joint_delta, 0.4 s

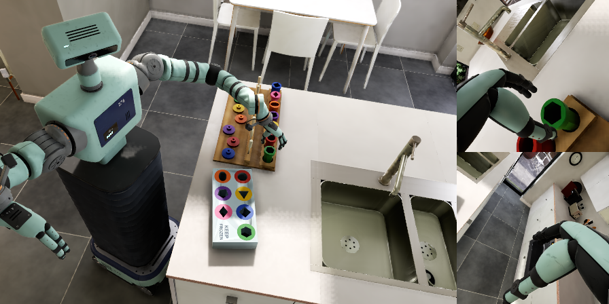R joints -18 106 70 93 148 -127 60, 314 -465 503, 0 0 -100, 100 0 0, 81, tips 13 -10 103, 18 89 104, 3 90 105. L joints 38 58 -27 98 69 -89 68, 545 342 121, 0 0 -100, -99 -16 0, 60, tips 13 -3 105, 20 -75 106, 5 -76 105. Torso joints 357. Base. Camera 728 -578 1160, -24 59 -77, 89 46 8

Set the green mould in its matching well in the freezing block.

L493494496496487511497501t500500500m500500500 B500500500
